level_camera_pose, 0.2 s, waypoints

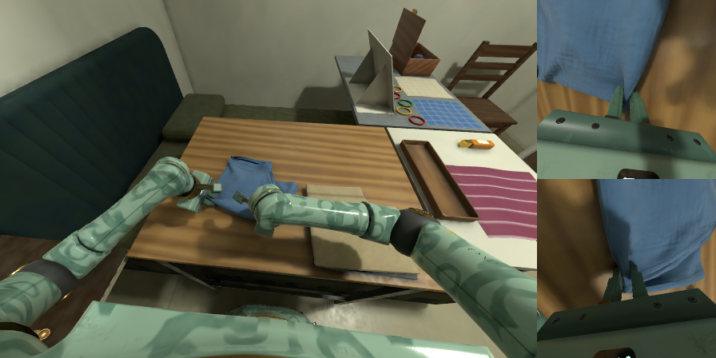R -4 527 248, -4 95 32, 23 -30 93, 16. L -192 526 314, 19 95 26, -31 31 -90, 13. Base. Camera 1325, 0 79 61, 100 0 0
R499632312496595532523470593016 L452631328519595526469531410013 B500500500

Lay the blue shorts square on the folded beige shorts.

R499632313498594535523466591010 L452632329520594529469534411007
